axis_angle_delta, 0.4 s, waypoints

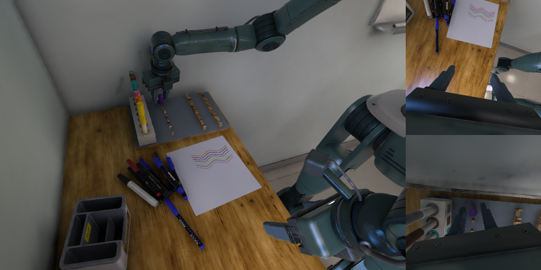R 426 -564 36, 5 -26 -96, -98 -19 0, 32. L 373 -1 131, 0 -50 -87, -100 2 -1, 80. Base. Camera 603 86 501, -34 -63 -70, -89 45 4

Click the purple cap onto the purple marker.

right position: 0.0 0.0 0.0; rotation: 0.91 -0.41 -0.06 0.4; gripper: 0.0
left position: 0.0 0.0 0.0; rotation: 0.21 0.98 0.03 0.4
base: -0.1 0.0 0.0
